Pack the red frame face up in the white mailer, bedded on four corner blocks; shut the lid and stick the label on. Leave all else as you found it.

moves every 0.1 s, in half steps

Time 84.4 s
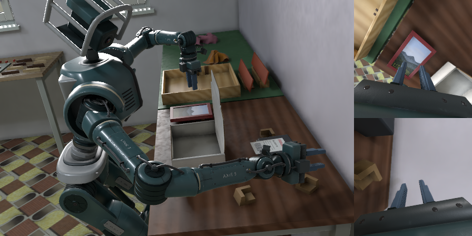C527 R590655469590525534518404522033e469628425 L500649614500600500544500410032e452602672

R511600500558540583500e542490529
R497582501555540579500e539480526
R489562500548542575500e537472525
R481542503544542569500e534470524
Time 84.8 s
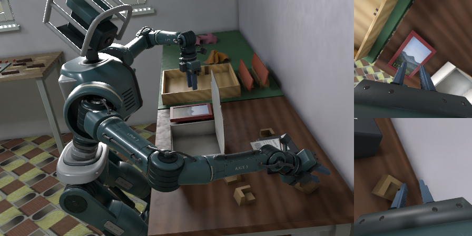C527 R590669469576560527565429474032e477624430 L500649615500600500544500410032e452602672

R471538508541540565500e528472522
R469534509538538562500e528474522
R472524512534536556500e524470520
R467512517530532550500e521472517
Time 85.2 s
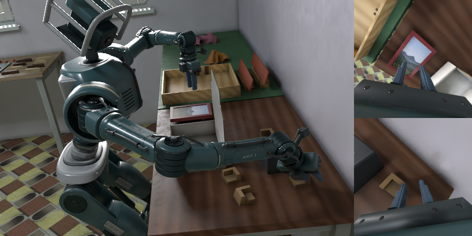C527 R583672471553580530575472440032e483617434 L500649615500600500544500410032e452602672

R470498516526528544500e517474517
R475484514522524537500e518472515
R478476513518520531500
R481480510515518527500
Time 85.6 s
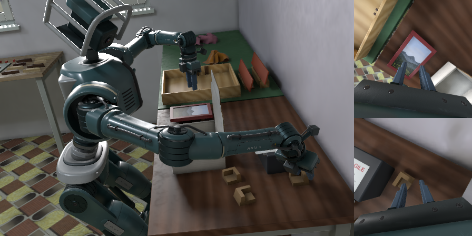C527 R578669474536586535567502426033e486611437 L500649615500600500544500410032e452602672

R486480509513514522500e509482510
R487486510509510516500
R491488505505506510500
R495496502502504505500
